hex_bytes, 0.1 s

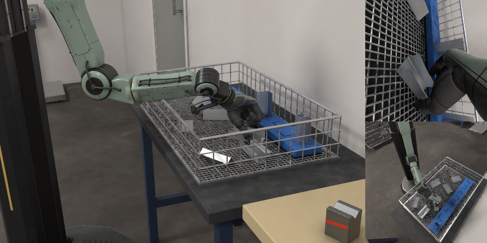R 210 608 1425, 49 84 -24, 43 0 90, 35, tips 19 19 149, 19 93 150, 8 52 89, -13 49 79. Base. Camera 644, -1 36 93, 100 4 0

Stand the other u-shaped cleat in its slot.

800800800800800800C0E8008008008017E9800800800800800800800800800800
